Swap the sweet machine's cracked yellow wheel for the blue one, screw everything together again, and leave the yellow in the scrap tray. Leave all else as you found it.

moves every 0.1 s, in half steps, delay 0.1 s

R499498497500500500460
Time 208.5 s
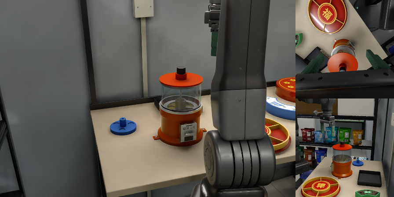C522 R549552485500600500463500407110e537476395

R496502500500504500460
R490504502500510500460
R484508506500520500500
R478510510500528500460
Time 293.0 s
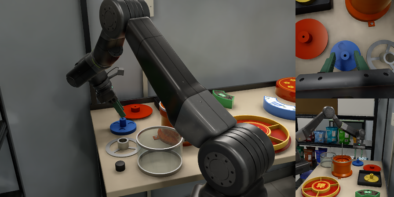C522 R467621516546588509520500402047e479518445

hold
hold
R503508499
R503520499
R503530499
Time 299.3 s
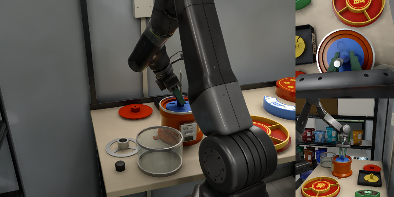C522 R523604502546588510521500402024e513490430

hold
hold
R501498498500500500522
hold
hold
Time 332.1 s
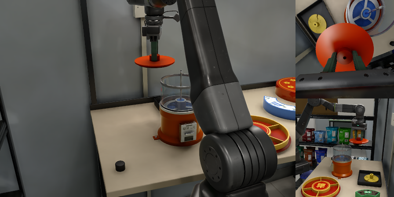C522 R501566526500600500491500400039e517492435

R561444431500476500500
R559454430500478500500
R555484433498482499500
R550516440498484499500
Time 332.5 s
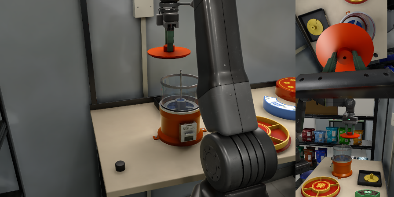C522 R514555511500600501510501401039e525483420

R537542458500486500500
R523554473500490500500
R509550486
R503536495
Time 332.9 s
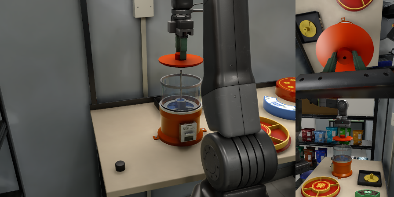C522 R523564501500600500521500402039e529480413

R499516497
hold
hold
hold
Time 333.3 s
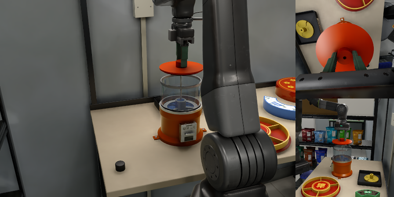C522 R522567501500600500521500402039e529480413

hold
R501502498
R500504500
R498508499
R499508497
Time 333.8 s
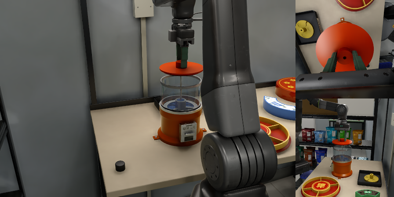C522 R522568502500600500521500402039e529480414

R500510496
R501510498
R501510498
R501508498
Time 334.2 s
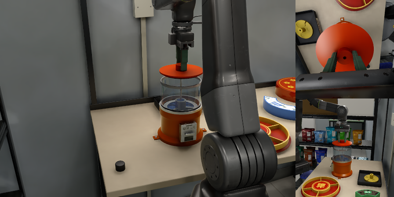C522 R522571501500600500521500402039e529481414

R499508497
R499510497
R499510497
R501510498
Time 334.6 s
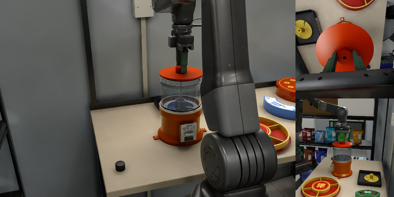C522 R522573501500600500520500402039e528481415

R501510498
R499510497
R499510497
R500510500
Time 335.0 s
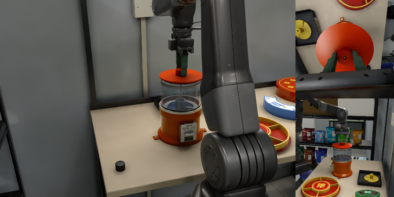C522 R522576501500600500520500402039e528481416

R500510500
R499508497
R500508496
R501508498
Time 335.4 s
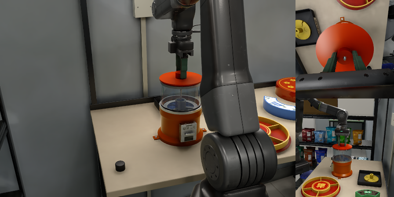C522 R522578502500600500520500402039e528482417

R501506498
hold
hold
R501498498
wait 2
R499498497
R499498497500500500522
hold
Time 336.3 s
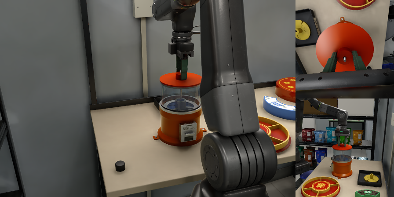C522 R523579502500600500520500402039e528482417

hold
hold
hold
R499488497
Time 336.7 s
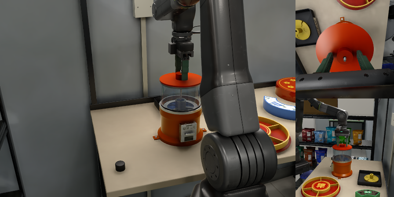C522 R522579502500600500521500402061e528482417

R499470497
R498444495500498500500
R496422494500498500491
R484420482500496500500
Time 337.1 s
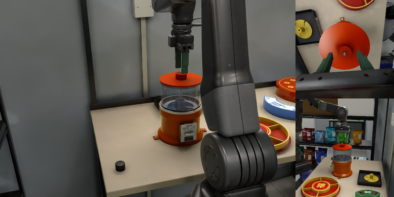C522 R522568501500600500521500402061e529480413

R468432465500492500500
R452464451500490500500
R443498443500488500500
R442532444500486500500
